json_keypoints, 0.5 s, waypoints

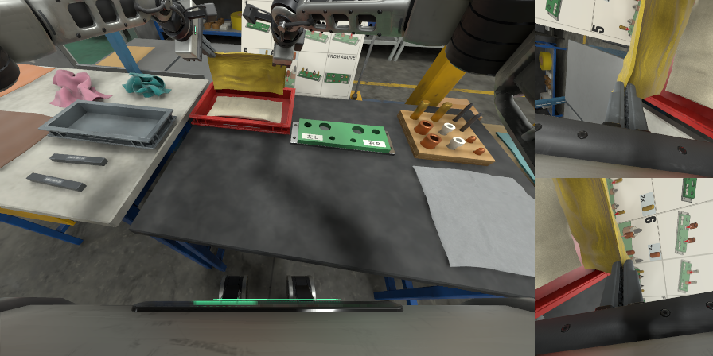R 701 -40 984, 74 2 -67, 67 -11 74, 2. L 734 172 983, 70 -25 -67, -67 11 -74, 2. Base. Head 0 55. Camera 112 0 1204, 57 0 -82, 0 -100 0
{"right": {"points": [612.1, -41.8, 1064.2, 693.6, -38.3, 975.5, 708.6, -40.8, 992.0]}, "left": {"points": [650.9, 202.6, 1063.4, 727.0, 173.3, 974.7, 741.9, 170.9, 991.1]}, "base": [0.0, 0.0, 0.000], "head": [0.001, 0.958]}

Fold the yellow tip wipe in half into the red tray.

{"right": {"points": [627.1, -46.3, 1038.1, 712.6, -43.4, 953.3, 726.2, -45.7, 969.6]}, "left": {"points": [666.4, 198.9, 1037.2, 746.4, 168.8, 952.4, 760.0, 166.5, 968.6]}, "base": [-0.2, 0.0, 0.000]}
